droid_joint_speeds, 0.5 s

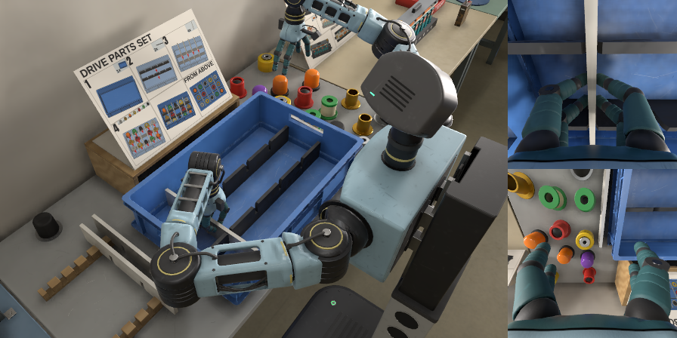R joints 109 48 -90 68 97 -108 -69, 546 -343 259, 0 0 -100, 0 100 0, 112, tips 19 -66 131, 19 66 131, -19 66 131, -19 -66 131. L joints 87 53 -93 114 -94 86 -30, 429 188 59, -1 1 -100, -2 -100 -1, 3, tips 19 9 130, 19 -10 131, -19 -10 131, -19 10 130. Torso joints 631. Base. Camera -100 665 1021, 43 -54 -73, -79 -62 0

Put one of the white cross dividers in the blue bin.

[0.00, 0.00, 0.00, 0.00, 0.00, 0.00, 0.00, 0.00, 0.000, 0.000, 0.000, 0.000, 0.000, 0.000, 0.000, 0.000, 0.000, 0.000, 0.000, 0.000, 0.01, 0.00, 0.00, 0.00, 0.01, 0.01, 0.00, 0.88, 0.000, 0.052, 0.022, 0.000, -0.074, 0.041, 0.000, -0.073, 0.041, 0.000, 0.073, 0.040, 0.000, 0.000, 0.000, 0.000]
